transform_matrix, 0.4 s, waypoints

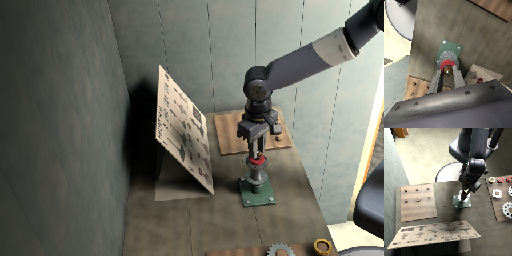R 428 231 970, 1 -1 -100, 11 99 -1, 25. Camera -61 926 1727, 58 -54 -62, -73 -68 -9
matrix: -0.994 0.108 0.010 0.428 0.108 0.994 -0.009 0.231 -0.011 -0.008 -1.000 0.970; gripper: 0.025

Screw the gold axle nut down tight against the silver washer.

matrix: -0.727 -0.687 0.013 0.428 -0.687 0.727 0.002 0.231 -0.011 -0.008 -1.000 0.970
